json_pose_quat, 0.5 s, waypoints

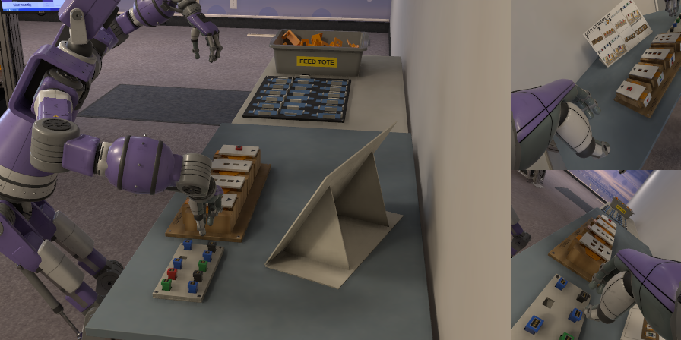R 417 -411 104, 2 10 -99, 24 97 10, 26, tips 15 26 124, 24 67 126, 6 67 125, -10 40 66. L 425 358 317, 0 0 -100, -77 64 0, 48, tips 15 -15 125, 24 -78 125, 6 -79 125, -10 -40 67. Base. Camera 441 -1828 843, 6 92 -39, 100 -7 0
{"right": {"position": [0.417, -0.411, 0.104], "rotation": [0.006, 0.120, 0.991, 0.051], "gripper": 0.026, "thumb": [0.015, 0.026, 0.124], "index": [0.024, 0.067, 0.126], "middle": [0.006, 0.067, 0.125], "ring": [-0.010, 0.040, 0.066]}, "left": {"position": [0.425, 0.358, 0.317], "rotation": [0.000, -0.423, 0.906, 0.000], "gripper": 0.048, "thumb": [0.015, -0.015, 0.125], "index": [0.024, -0.078, 0.125], "middle": [0.006, -0.079, 0.125], "ring": [-0.010, -0.040, 0.067]}, "base": [0.000, 0.000, 0.000]}

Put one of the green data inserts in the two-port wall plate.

{"right": {"position": [0.408, -0.461, 0.074], "rotation": [0.006, 0.120, 0.992, 0.049], "gripper": 0.028, "ring": [-0.010, 0.040, 0.065]}, "left": {"position": [0.425, 0.358, 0.318], "gripper": 0.049, "thumb": [0.015, -0.016, 0.125], "index": [0.024, -0.079, 0.125], "middle": [0.007, -0.079, 0.125]}}
